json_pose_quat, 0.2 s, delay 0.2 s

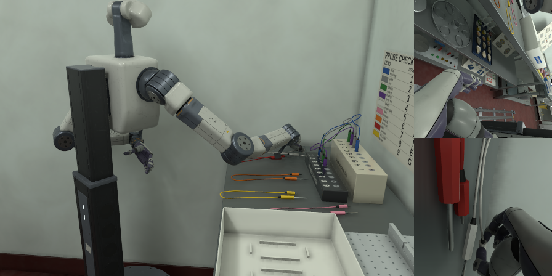R 743 -374 16, 77 -28 -58, 35 94 0, 2, tips 18 34 107, 18 57 107, 7 44 63, -10 41 57, -22 41 51. L 99 27 15, -83 -56 -3, -51 73 46, 96, tips 15 12 123, 21 -106 124, 4 -106 125, -13 -107 122, -28 -104 102. Base. Camera -656 -1246 591, 64 70 -31, 74 -67 1
{"right": {"position": [0.743, -0.374, 0.016], "rotation": [0.453, 0.158, 0.874, -0.079], "gripper": 0.002, "thumb": [0.018, 0.034, 0.107], "index": [0.018, 0.057, 0.107], "middle": [0.007, 0.044, 0.063], "ring": [-0.010, 0.041, 0.057], "little": [-0.022, 0.041, 0.051]}, "left": {"position": [0.099, 0.027, 0.015], "rotation": [0.694, 0.365, -0.620, 0.040], "gripper": 0.096, "thumb": [0.015, 0.012, 0.123], "index": [0.021, -0.106, 0.124], "middle": [0.004, -0.106, 0.125], "ring": [-0.013, -0.107, 0.122], "little": [-0.028, -0.104, 0.102]}, "base": [0.000, 0.000, 0.000]}

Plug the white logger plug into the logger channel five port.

{"right": {"position": [0.719, -0.395, 0.098], "rotation": [0.418, 0.238, 0.875, -0.049], "gripper": 0.000, "thumb": [0.019, 0.041, 0.102], "index": [0.019, 0.051, 0.104], "middle": [0.007, 0.045, 0.063], "ring": [-0.011, 0.043, 0.055], "little": [-0.021, 0.041, 0.051]}, "left": {"position": [0.098, 0.027, 0.015]}}
